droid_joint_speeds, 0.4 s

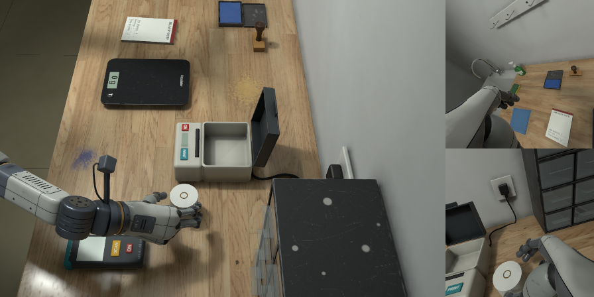R joints -14 15 77 82 69 -59 -2, 247 -572 976, 73 25 -63, 34 -94 1, 60, tips 15 11 125, 23 86 125, 6 86 125, -10 40 65, -21 39 59. L joints 99 2 -65 71 55 -100 60, 524 -55 1311, 0 0 -100, -100 0 0, 96, tips 15 12 123, 21 -106 124, 4 -106 125, -13 -107 122, -28 -104 102. Torso joints 743. Camera -83 -981 1814, 46 42 -78, 70 -72 3

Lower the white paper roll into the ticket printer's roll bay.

[0.09, -0.03, -0.08, -0.10, -0.03, 0.11, -0.09, 0.25, 0.000, -0.012, 0.000, 0.000, 0.008, 0.000, 0.000, 0.007, -0.001, 0.000, 0.000, 0.003, -0.001, 0.000, 0.005, 0.00, 0.00, 0.00, 0.00, 0.00, 0.00, 0.00, 0.00, 0.000, 0.000, 0.000, 0.000, 0.000, 0.000, 0.000, 0.000, 0.000, 0.000, 0.000, 0.000, 0.000, 0.000, 0.000, 0.000]
